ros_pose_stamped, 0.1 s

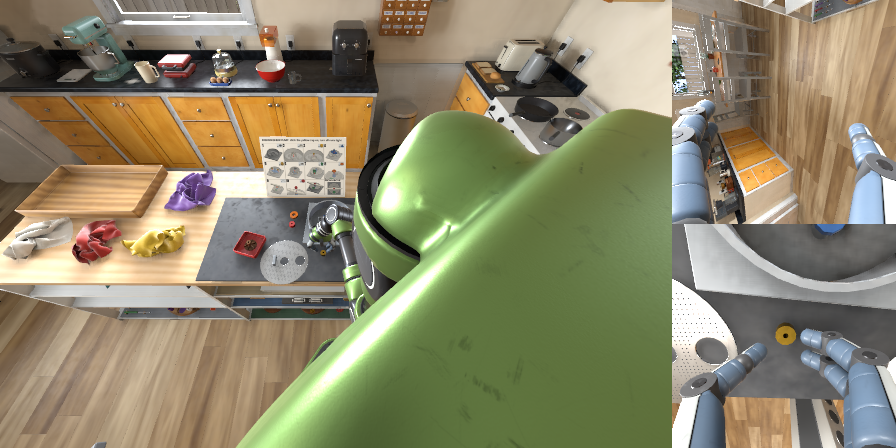R 390 -390 63, 0 0 -100, -72 -69 0, 33, tips 0 -25 146, 12 25 146, -12 24 147. L 408 408 266, 71 41 -57, -49 -28 -82, 126, tips 0 75 145, 12 -74 147, -12 -74 147. Base. Head -54 56. Camera 74 -58 922, 33 -45 -83, -81 -59 0
right_pose: {position: {x: 0.3902, y: -0.3901, z: 0.0630}, orientation: {x: 0.919, y: -0.394, z: -0.002, w: 0.000}}
right_gripper: {position: 0.0327}
right_thumb: {thumb_x: 0.0000, thumb_y: -0.0254, thumb_z: 0.1455}
right_index: {index_x: 0.0115, index_y: 0.0247, index_z: 0.1463}
right_middle: {middle_x: -0.0115, middle_y: 0.0242, middle_z: 0.1465}
left_pose: {position: {x: 0.4083, y: 0.4079, z: 0.2664}, orientation: {x: -0.767, y: 0.443, z: -0.231, w: 0.402}}
left_gripper: {position: 0.1261}
left_thumb: {thumb_x: 0.0000, thumb_y: 0.0752, thumb_z: 0.1454}
left_index: {index_x: 0.0115, index_y: -0.0741, index_z: 0.1465}
left_middle: {middle_x: -0.0115, middle_y: -0.0741, middle_z: 0.1465}
base: {forward: 0.0000, left: 0.0000, turn_left: 0.000}
head: {pan: -0.938, tilt: 0.974}

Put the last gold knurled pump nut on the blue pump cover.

right_pose: {position: {x: 0.3901, y: -0.3904, z: 0.0603}, orientation: {x: 0.919, y: -0.395, z: -0.002, w: 0.000}}
right_gripper: {position: 0.0330}
right_thumb: {thumb_x: 0.0000, thumb_y: -0.0256, thumb_z: 0.1456}
right_index: {index_x: 0.0115, index_y: 0.0245, index_z: 0.1462}
right_middle: {middle_x: -0.0115, middle_y: 0.0243, middle_z: 0.1465}
left_pose: {position: {x: 0.4081, y: 0.4082, z: 0.2663}, orientation: {x: -0.767, y: 0.443, z: -0.231, w: 0.402}}
base: {forward: 0.0001, left: 0.0001, turn_left: 0.000}
